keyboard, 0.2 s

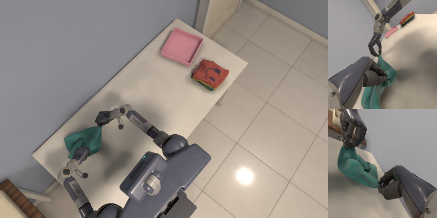R -382 1631 614, -35 93 -5, -92 -36 -14, 0, tips 16 42 122, 21 56 125, 4 53 124, -12 50 121, -28 53 109. L -440 1625 415, 12 93 33, -34 35 -87, 0, tips 16 -41 126, 22 -51 126, 4 -51 127, -12 -47 121, -28 -49 109. Base. Camera 1747, 2 91 41, 100 -2 0

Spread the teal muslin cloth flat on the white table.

R> d14 r29 s8 k1 q3 j4 L> a9 r27 s9 i4 q1 l2
